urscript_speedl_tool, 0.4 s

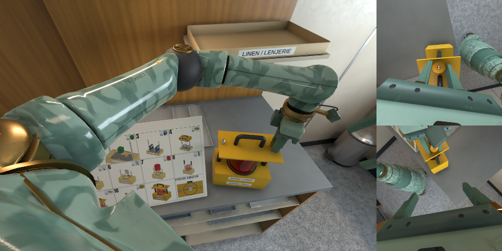R 427 332 254, -47 87 18, 36 0 93, 110. L 272 409 318, 0 100 1, -40 0 -92, 34. Base. Head 39 46. Camera 621, 0 72 69, 100 0 0

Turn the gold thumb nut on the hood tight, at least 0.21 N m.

speedl(in_tool([0.000, 0.000, 0.000, 0.00, 0.00, 0.00]), a=5) # right
rq_move(0) # right
speedl(in_tool([0.001, -0.003, 0.000, 0.00, -0.01, -2.08]), a=5) # left
rq_move(175) # left
set_base([0.000, 0.000, 0.000])
set_head([0.00, 0.00])
